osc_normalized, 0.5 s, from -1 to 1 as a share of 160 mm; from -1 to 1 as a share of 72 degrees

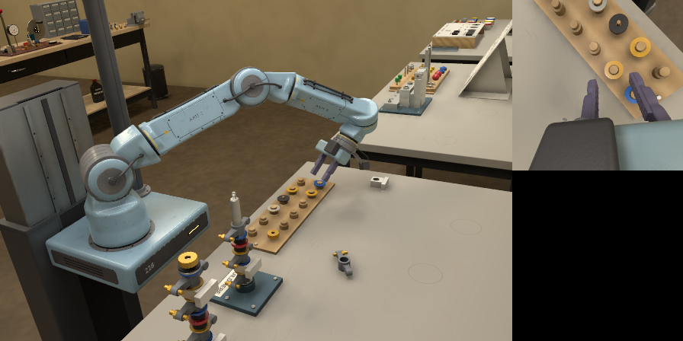R 461 388 75, -35 -57 -74, -85 53 0, 42. Base. Camera 911 -698 666, -47 77 -43, 87 49 -9

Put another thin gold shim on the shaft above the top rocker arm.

[-0.015, 0.056, -0.048, -0.001, 0.000, 0.015, -0.16, 0.000, 0.000, 0.000]
